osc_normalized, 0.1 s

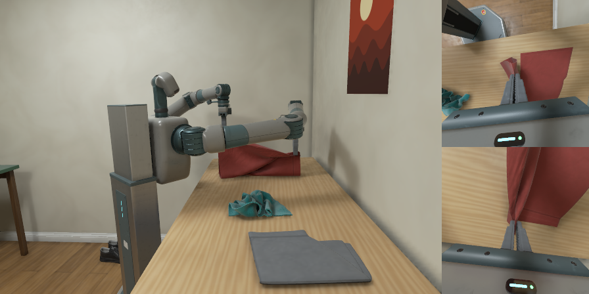R 723 -292 934, 0 0 -100, 74 67 0, 7. L 461 12 1042, 0 0 -100, 74 68 0, 2. Base. Camera -611 -1206 1276, 64 75 -18, 76 -65 -4

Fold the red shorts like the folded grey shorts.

[-0.034, -0.034, -0.001, 0.000, 0.000, 0.000, 0.88, -0.034, -0.033, 0.000, 0.000, 0.000, 0.000, 1.00, 0.033, 0.031, 0.000]
